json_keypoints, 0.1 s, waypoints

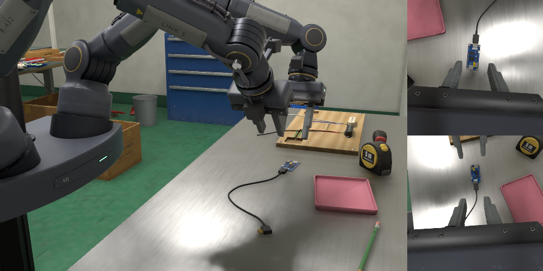R 590 62 925, 10 60 -79, 99 -15 1, 31. L 610 207 874, -4 -43 -90, -99 12 -2, 46. Camera 782 -786 1179, -35 89 -30, 93 37 -1
{"right": {"points": [578.4, -9.7, 1020.3, 564.9, 66.0, 924.8, 614.9, 58.6, 925.2]}, "left": {"points": [614.7, 258.4, 982.4, 577.2, 210.7, 873.7, 642.7, 202.6, 874.8]}}

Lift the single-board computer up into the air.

{"right": {"points": [582.1, -3.5, 1018.6, 568.2, 71.6, 922.7, 618.2, 64.3, 923.1]}, "left": {"points": [621.9, 253.5, 974.5, 582.2, 208.7, 865.4, 647.4, 199.1, 865.5]}}
